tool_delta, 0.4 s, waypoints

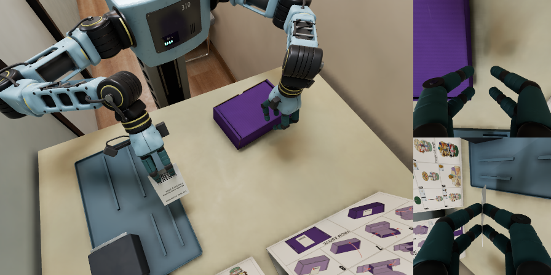R -124 501 171, 27 81 -51, -39 58 72, 0, tips 19 -6 131, 19 6 130, -19 6 130, -19 -7 131. L 199 552 358, 1 100 -2, 53 -2 -85, 22, tips 19 19 131, 19 -19 131, -19 -19 131, -19 19 131. Base. Camera 706, -3 88 47, 100 3 0

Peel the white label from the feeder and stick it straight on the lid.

R352553460499497497500t500505498i500493497m500493497r500506497 L500500500500500500501t500500500i500500499m500500500r500500500
